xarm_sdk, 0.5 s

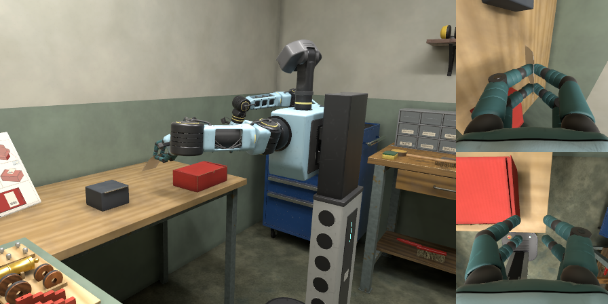R 475 -139 155, 23 0 -97, 2 -100 1, 33, tips 19 -25 131, 19 25 131, -19 25 131, -19 -25 131. L 534 262 179, 82 0 -58, 58 0 82, 0, tips 19 7 129, 19 -3 129, -19 -3 129, -19 7 130. Base. Camera -490 1178 508, 58 -78 -22, -80 -60 2
right.set_servo_cartesian([474.5, -139.0, 154.7, 179.7, -13.2, 1.3])
right.set_gripper_position(255)
right.move_thumb(18.6, -24.7, 131.3)
right.move_index(18.6, 24.9, 131.0)
right.move_middle(-18.6, 24.6, 130.9)
right.move_ring(-18.6, -24.7, 130.7)
left.set_servo_cartesian([533.8, 262.4, 179.2, 125.3, 0.0, 90.0])
left.set_gripper_position(0)
left.move_thumb(18.6, 6.9, 129.3)
left.move_index(18.6, -3.2, 129.0)
left.move_middle(-18.6, -3.3, 128.8)
left.move_ring(-18.6, 6.8, 129.9)
base.move(0.0, 0.0, 0.0)

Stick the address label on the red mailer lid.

right.set_servo_cartesian([547.4, -138.6, 157.4, 179.8, -17.1, 1.2])
right.set_gripper_position(256)
right.move_thumb(17.9, -25.1, 130.9)
right.move_index(18.6, 24.8, 130.6)
right.move_middle(-18.6, 24.7, 130.8)
right.move_ring(-18.6, -25.0, 130.5)
left.set_servo_cartesian([522.0, 107.9, 178.2, 124.8, 0.0, 90.5])
left.move_thumb(18.6, -15.1, 116.4)
left.move_index(18.6, 27.8, 105.0)
left.move_middle(-18.6, 26.7, 105.8)
left.move_ring(-18.6, -26.2, 105.9)
base.move(0.1, 0.0, 0.0)
